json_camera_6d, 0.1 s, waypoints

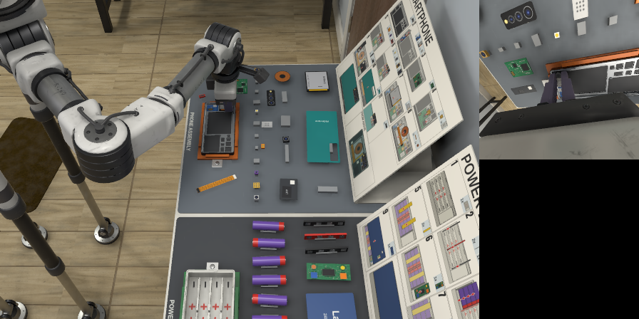R -27 -136 1260, 4 49 87, -2 87 -49, 10. Base. Camera 936, -4 -61 -79
{"arm": {"position": [-0.027, -0.136, 1.260], "rotation": [0.999, -0.006, -0.043, -0.016, 0.874, -0.486], "gripper": 0.010}, "base": [0.000, 0.000, 0.000]}

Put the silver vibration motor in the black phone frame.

{"arm": {"position": [-0.028, -0.136, 1.260], "rotation": [0.999, -0.004, -0.040, -0.016, 0.869, -0.494], "gripper": 0.013}, "base": [0.000, 0.000, 0.001]}
